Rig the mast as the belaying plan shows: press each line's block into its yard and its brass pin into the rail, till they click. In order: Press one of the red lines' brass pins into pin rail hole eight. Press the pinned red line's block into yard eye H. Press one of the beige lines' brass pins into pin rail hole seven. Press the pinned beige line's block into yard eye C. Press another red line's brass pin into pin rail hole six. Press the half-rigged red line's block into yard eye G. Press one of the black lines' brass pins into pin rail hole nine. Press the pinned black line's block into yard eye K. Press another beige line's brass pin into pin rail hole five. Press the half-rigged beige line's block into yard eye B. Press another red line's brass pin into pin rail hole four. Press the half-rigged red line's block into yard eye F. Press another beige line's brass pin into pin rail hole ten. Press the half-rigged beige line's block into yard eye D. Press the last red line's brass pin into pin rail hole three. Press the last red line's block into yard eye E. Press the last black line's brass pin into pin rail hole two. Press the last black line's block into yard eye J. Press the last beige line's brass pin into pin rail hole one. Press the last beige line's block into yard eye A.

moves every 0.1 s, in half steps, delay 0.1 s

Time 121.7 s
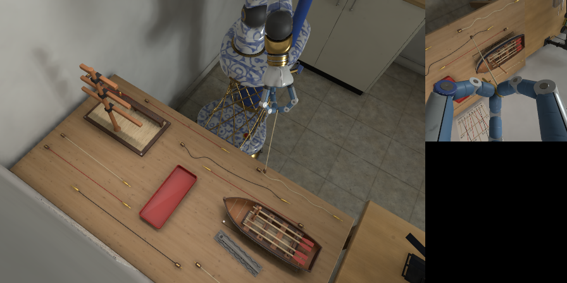C562 R559687377511583445504444417007t500488630i511504631m490504631e557619491

hold
hold
hold
hold
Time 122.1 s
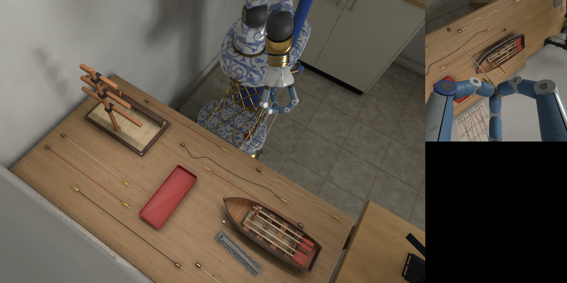C562 R559687377511583445504444417007t500488631i511504631m490504631e557619491

hold
hold
hold
hold
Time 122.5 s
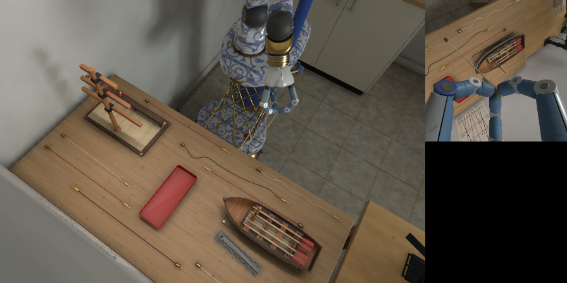C562 R559687377511583445504444417007t500488631i511504631m490504631e557619491

R497500490t500501500
R494500474
R489500455
R486502439
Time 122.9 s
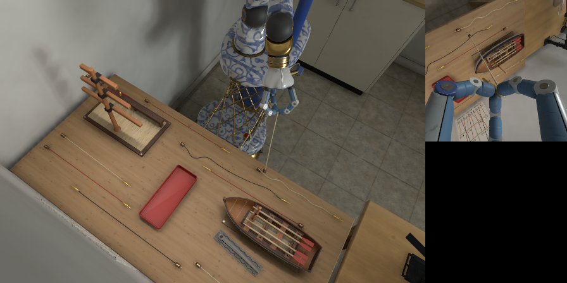C562 R558687373511583445504444417006t500489630i511504631m490504631e558620486

R485510431
R483520431
R486538447
R492552466
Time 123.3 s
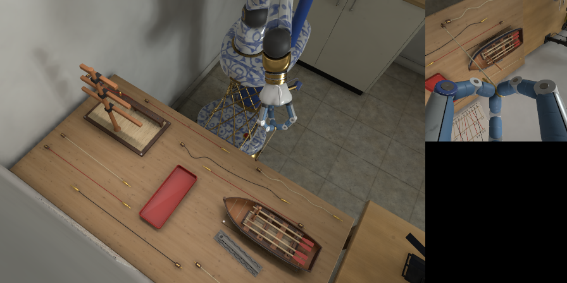C562 R555690359511583446504445417006t500489630i511504631m490504631e559626472

R495566484
R498574496
R495570508498500500500
R491558519
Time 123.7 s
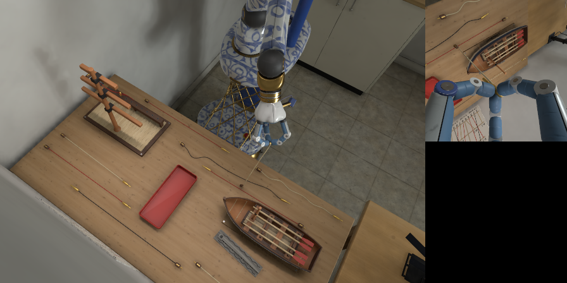C562 R554704356511583445504444417006t500489630i511504631m490504631e558628468

R482536535
R475518550
R466500562
R456492569
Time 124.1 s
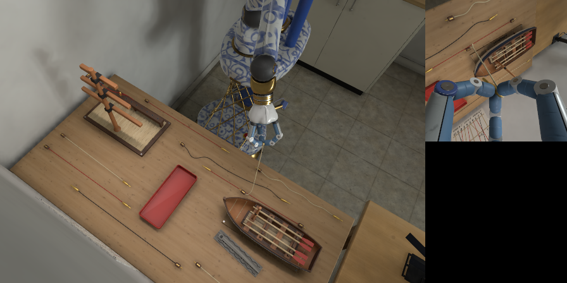C562 R550711364511582444504444417006t500489630i511504631m490504631e555625474

R446490568
R436492564
R428496561
R420496559
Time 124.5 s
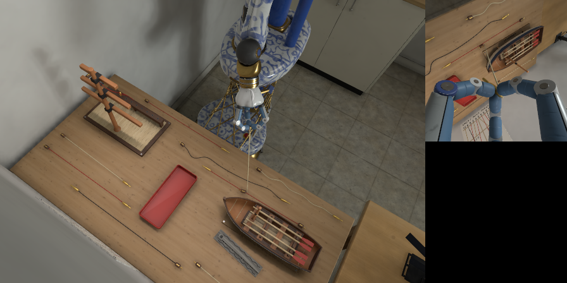C562 R538709378511582444504444418006t500489630i511504631m490504631e551621484

R418496558
R416498558
R416498558
R416498556m506499497
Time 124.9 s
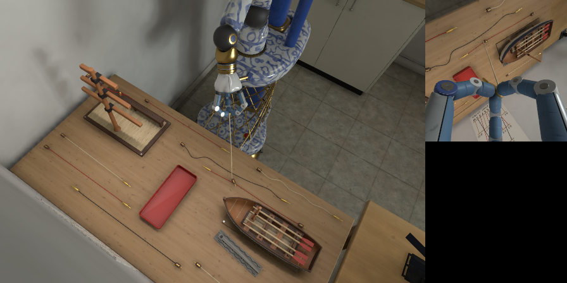C562 R521709391511582445504444417006t500489630i511504631m490504631e548620490

R423498551
R439498542
R454498531
R471498520
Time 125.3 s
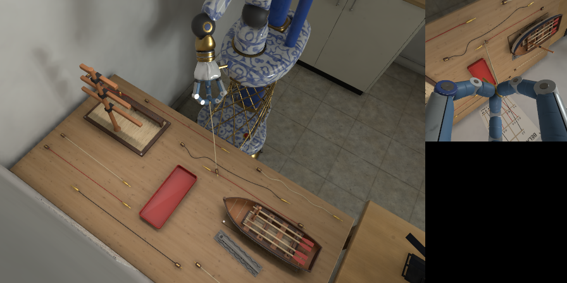C562 R506709401512582445504444417006t500489630i511504631m490504632e545620491

R485500509
Ri494499497
hold
hold
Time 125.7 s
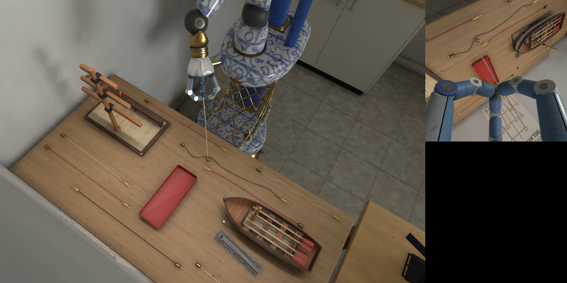C562 R503709403512583445504444417006t500489630i511504631m490504632e545620491

hold
hold
hold
Rm506499496
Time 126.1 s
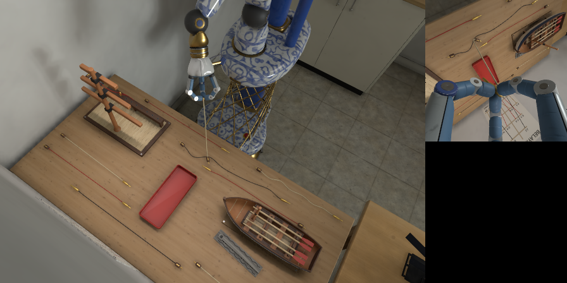C562 R503709403511583445504444417006t500489630i510504632m490504632e545620491

R496500504
R487500509
R473498518i494498496
R456498529
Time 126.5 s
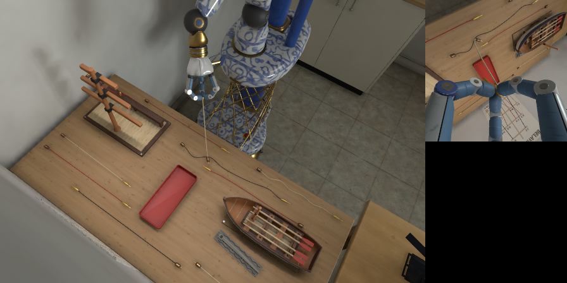C562 R502709404511583445504444417006t500489630i510504631m490504632e544620491

R441498542
R429498549
R421500553498502500500e479506485
R418504556498504502500
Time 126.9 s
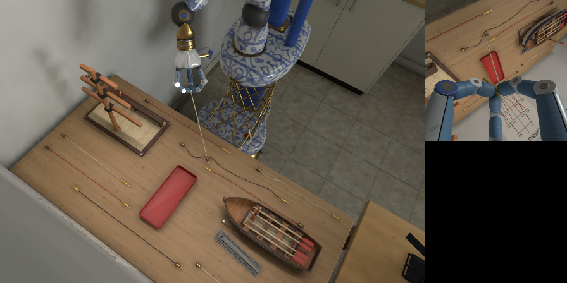C562 R489708413512583445504444417006t500489630i510504631m490504632e540621490

R421510553496508502500
R421516555494512504500
R423522555492516505500
R425528553492520505500
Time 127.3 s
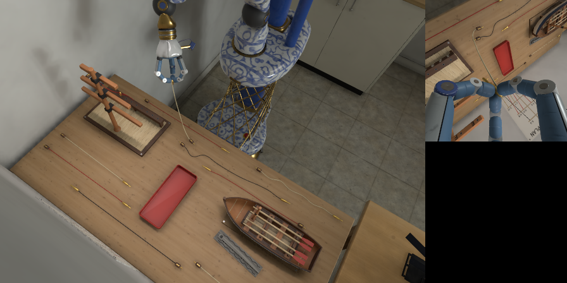C562 R472711424506581441500441419006t500489630i510504631m490504632e534623488

R427532551490522505500
R429534551488522507500
R431538549488522507500
R433542547490524507500
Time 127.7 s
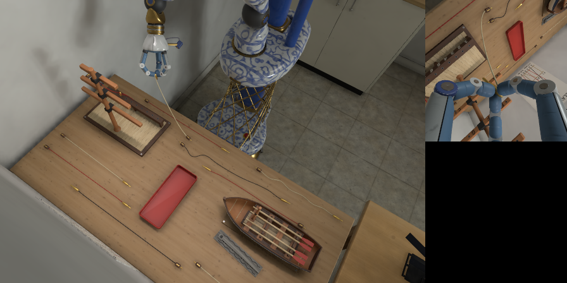C562 R456717435494576435490435425006t500489630i510504631m490504632e526626486

R435548544490526507500
R437552542488526507500
R438558538486528507500
R440564528484534507500e445538486
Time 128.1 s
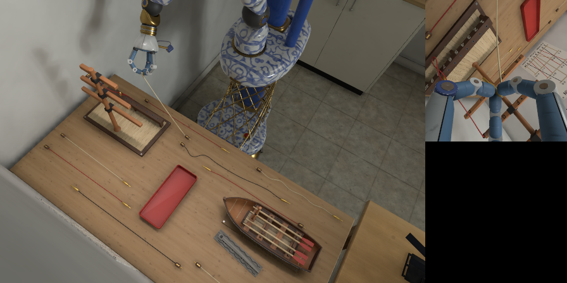C562 R442728444479570432480428433006t500489630i510504631m490504632e515631485

R443570518481540509500
R446574506479544511500
R448574497479544511500
R455570491481540509500
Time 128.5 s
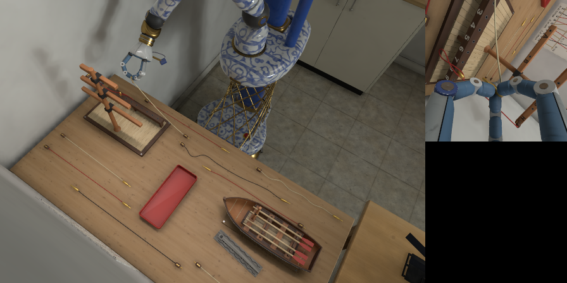C562 R429742447456558432468419452006t500489630i510504631m490504632e503642481

R465560486485532509500
R475550484490520507500
R485536485494510504500
R493522486t500502499m507498496
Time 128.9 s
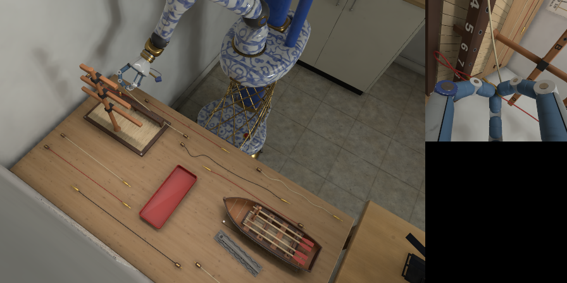C562 R421754445440549437464413466006t500489630i510504631m490504632e496652474

R497510490
Ri493498497
R500500498t500501500
R500500500
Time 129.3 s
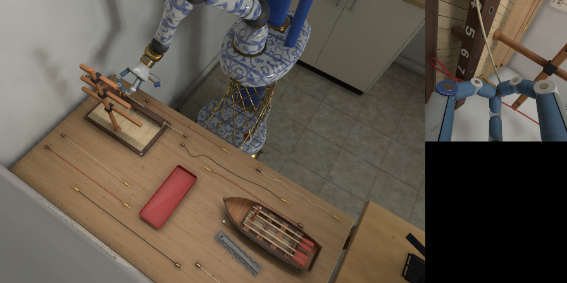C562 R421756443440549437465413467005t500490629i511504632m490504632e495654473

Rm507498496
hold
hold
R500504500502502500500t500501500i492497495m508497495
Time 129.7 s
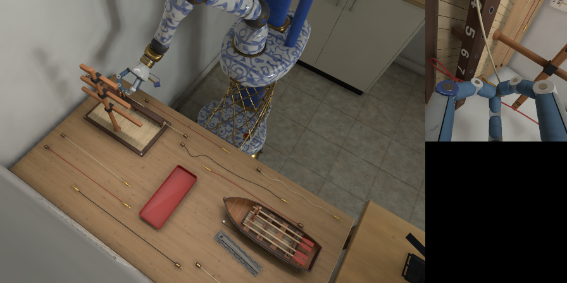C562 R421756443440549437465413467005t500491630i510504632m490504632e495654473

R500510500t500502499i491497494m509497494
R502516502504502500500m509497493
R500518502504502500500
R500518502504502500500m510497493
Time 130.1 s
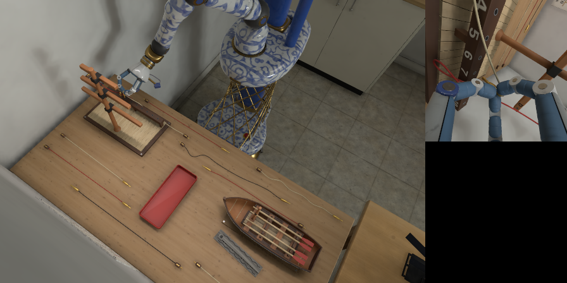C562 R421759444439550439464413465004t500492629i510504632m490503632e495655472

R500514500
R500514500
R500512500
R500512500t500500501i491497493
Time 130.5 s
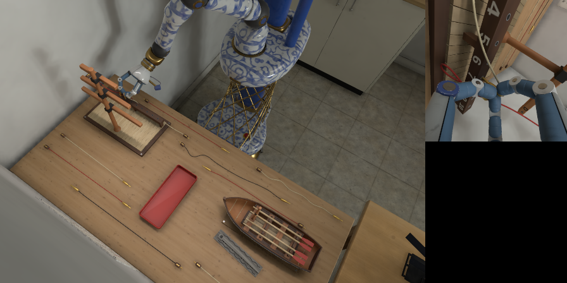C562 R421762444439551440464414464003t500492628i510504632m490503632e494657471

R500510500
Rt500501501i491497494
hold
hold
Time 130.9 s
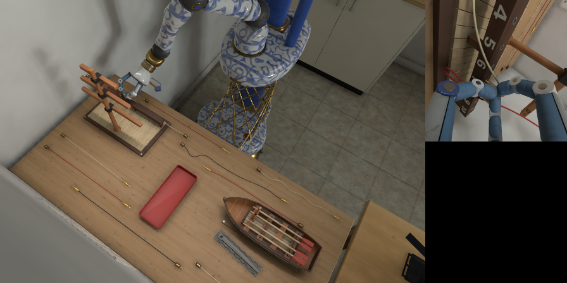C562 R421763444438551440464414465003t500493628i510504632m490504633e493658470

Rt500500501i492497494m508497494
Rt500496502i497500497m503500497
Rt500492503i503503499m497503499
Rt500491504i505504500m495505500
R500500500t500493503i505504501m495505501
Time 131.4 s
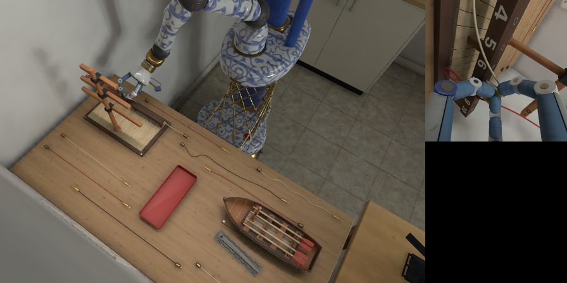C562 R421764444439551440464414464012t500486631i512506631m488506632e493658470

Rt500497501
R500496500m499501500
R500488500i500500501
R500480500502500498500i499500500
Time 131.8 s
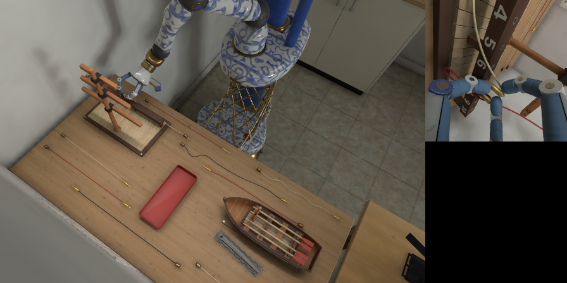C562 R421763444438551440464414464019t500483632i515509633m485509632e494658470

R500470500504498498500
R500468498514496493500
R500474496527490488500
R500480494539486481500
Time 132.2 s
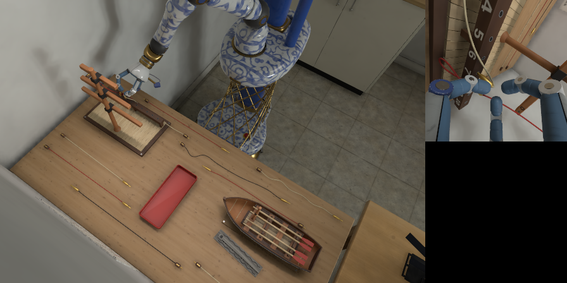C562 R421757443443560443461420454019t500483632i515509633m485509632e499650472

R498486496545484479500
R496488496547482479500e520478505
R494488496545480477500e520502467
R496490496543480477500t500501500i499499500m501499500e520526435
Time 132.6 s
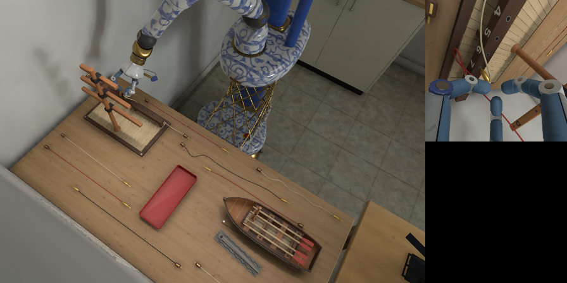C562 R420755443460582459459444428019t500483632i515509633m485509632e503646471

R498496496544478473500t500505500i496497500m504497500
R498498498546474469500
R498502500546474465500t500504500i496497500m504498500
R500506500544474465500t500504500i495498500m504498500
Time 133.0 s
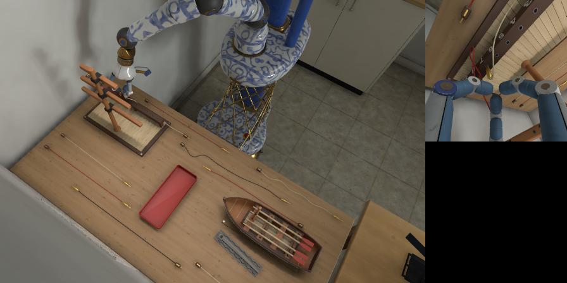C562 R420754443484597483465479409009t500487632i511506633m489506632e503658458

R500508500534478472500t500504500i495498500m504498500
R500506502523484480500t500504500i495498500m504498500
R502504500511492489500t500504500i496497500m504497500
Rt500505500m504497500
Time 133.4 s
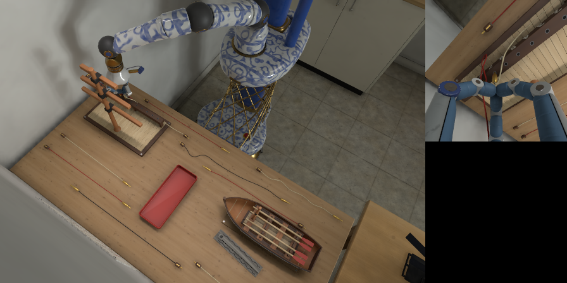C562 R420755444500600501475501403000t500492633i506504634m493504633e497669456

R500500500t500502499i497498497m503499498
R500498500500500500500t500503498i495497496m504498497
R500500500i494497496m505497496
Rt500503498m505497497
R498508502
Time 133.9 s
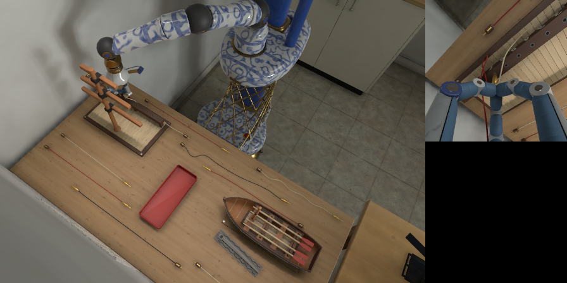C562 R421756443501600502475502403000t500493633i506504634m493504634e497669456

R498516502
R500522502500498502500
R500524502
R500524502
